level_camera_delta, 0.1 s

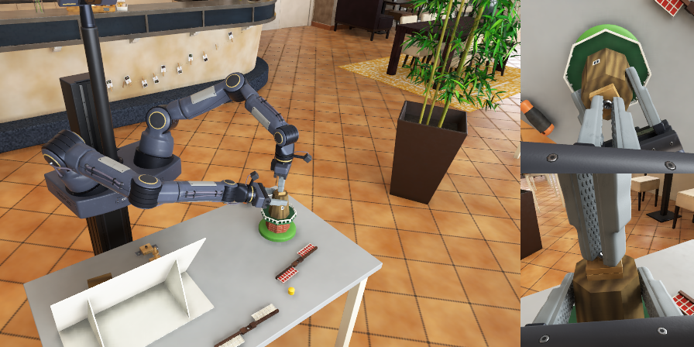R 128 857 1227, 93 26 26, 27 0 -96, 62. L 124 809 1226, 0 100 0, -25 0 -97, 9. Base. Camera 1018, 3 52 85, 100 -5 0

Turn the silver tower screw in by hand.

R500500500500500500490 L500498499500500500515 B500500500
